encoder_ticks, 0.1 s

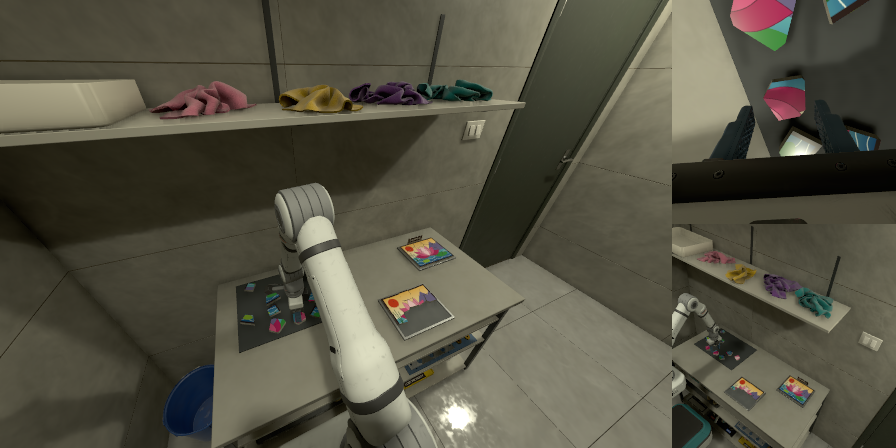R joints -5 44 112 -1 24 106, 549 45 59, 0 0 -100, 98 -18 0, 57. Torso joints 484. Base. Camera 5 116 824, 76 -32 -56, -39 -92 0
1987,2550,3321,2041,2323,3254,57,484,0,0,2048

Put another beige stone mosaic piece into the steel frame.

1989,2549,3322,2044,2322,3251,57,484,0,0,2048
